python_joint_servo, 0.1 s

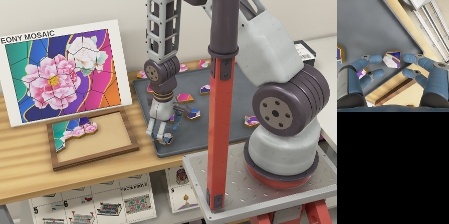R joints -33 40 134 2 5 -106, 542 211 32, 0 0 -100, -74 67 0, 40, tips 18 -28 131, 18 28 131, -18 28 131, -18 -28 130. Torso joints 516. Base. Camera -400 414 903, 76 -17 -63, -25 -97 -4
arm.servo_j([-0.578, 0.706, 2.335, 0.027, 0.096, -1.854])
arm.gripper.move(0.040)
arm.move_thumb(0.018, -0.028, 0.131)
arm.move_index(0.018, 0.028, 0.131)
arm.move_middle(-0.018, 0.028, 0.131)
arm.move_ring(-0.018, -0.028, 0.130)
torso.move(0.516)
base.move(0.000, 0.000, 0.000)

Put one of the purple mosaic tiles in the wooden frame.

arm.servo_j([-0.578, 0.707, 2.334, 0.022, 0.097, -1.847])
arm.move_index(0.018, 0.029, 0.131)
